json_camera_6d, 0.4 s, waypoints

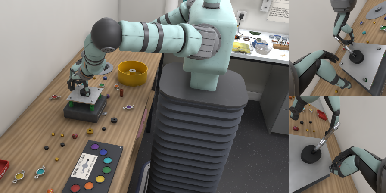R -313 -72 1286, -7 82 57, -91 19 -38, 8, tips 13 27 104, 20 48 105, 5 47 105. L -282 -22 1175, -7 82 56, 86 34 -38, 70, tips 13 2 105, 20 -81 106, 6 -81 106. Base. Camera 822, 7 -82 -57
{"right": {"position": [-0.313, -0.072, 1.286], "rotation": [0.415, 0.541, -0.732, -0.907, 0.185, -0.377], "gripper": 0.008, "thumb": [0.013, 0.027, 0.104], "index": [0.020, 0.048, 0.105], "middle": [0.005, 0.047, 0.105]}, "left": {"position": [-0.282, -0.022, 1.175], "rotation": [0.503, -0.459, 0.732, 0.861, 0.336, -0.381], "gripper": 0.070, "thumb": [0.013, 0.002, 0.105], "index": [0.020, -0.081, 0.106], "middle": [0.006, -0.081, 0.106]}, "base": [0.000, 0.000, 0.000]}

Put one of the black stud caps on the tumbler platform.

{"right": {"position": [-0.313, -0.070, 1.289], "rotation": [0.414, 0.542, -0.731, -0.908, 0.183, -0.378], "gripper": 0.000, "thumb": [0.015, 0.037, 0.101], "index": [0.019, 0.042, 0.104], "middle": [0.005, 0.045, 0.103]}, "left": {"position": [-0.282, -0.022, 1.175], "rotation": [0.504, -0.459, 0.732, 0.861, 0.336, -0.382], "gripper": 0.070, "thumb": [0.013, 0.002, 0.105], "index": [0.020, -0.080, 0.106], "middle": [0.006, -0.081, 0.106]}, "base": [0.000, 0.000, 0.000]}
